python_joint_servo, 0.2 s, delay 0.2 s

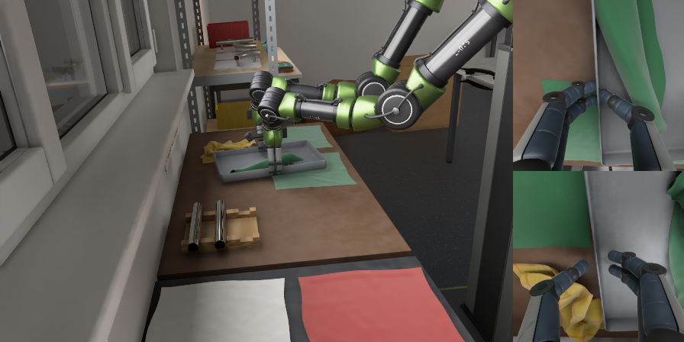R joints 10 21 80 -38 -87 -110, 597 -384 834, 0 0 -100, -12 99 0, 28, tips 0 -23 145, 12 22 147, -12 22 147. L joints -33 33 59 35 -71 117, 574 -170 829, 2 -1 -100, 0 -100 1, 0, tips 0 7 144, 12 -9 146, -12 -6 146. Torso joints 626. Base. Camera 669 1107 1370, -3 -92 -39, -100 6 -7
right.servo_j([0.180, 0.367, 1.397, -0.660, -1.524, -1.923])
right.gripper.move(0.028)
right.move_thumb(0.000, -0.023, 0.145)
right.move_index(0.012, 0.022, 0.147)
right.move_middle(-0.012, 0.022, 0.147)
left.servo_j([-0.575, 0.582, 1.035, 0.609, -1.233, 2.046])
left.gripper.move(0.000)
left.move_thumb(0.000, 0.007, 0.144)
left.move_index(0.012, -0.009, 0.146)
left.move_middle(-0.012, -0.006, 0.146)
torso.move(0.626)
base.move(0.000, 0.000, 0.000)

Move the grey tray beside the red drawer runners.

right.servo_j([0.180, 0.366, 1.379, -0.660, -1.511, -1.912])
left.servo_j([-0.575, 0.581, 1.039, 0.612, -1.236, 2.044])
left.gripper.move(0.001)
left.move_thumb(0.000, -0.013, 0.132)
left.move_index(0.012, 0.008, 0.138)
left.move_middle(-0.012, 0.008, 0.139)
